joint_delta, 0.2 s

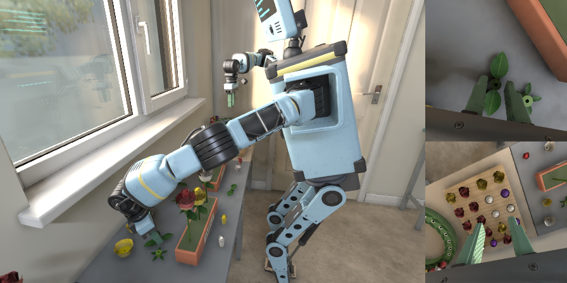R joints 145 59 -116 128 -73 83 -107, 366 -260 309, -1 -1 -100, 15 99 -1, 36. L joints 97 52 -116 53 120 -72 36, 472 482 23, -25 -23 -94, -69 72 0, 26. Torso joints 464. Base. Camera 135 946 590, 26 -89 -39, -96 -27 -3

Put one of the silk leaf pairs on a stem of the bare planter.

R501500500500500500500500 L489493503486505505496500 B500500500
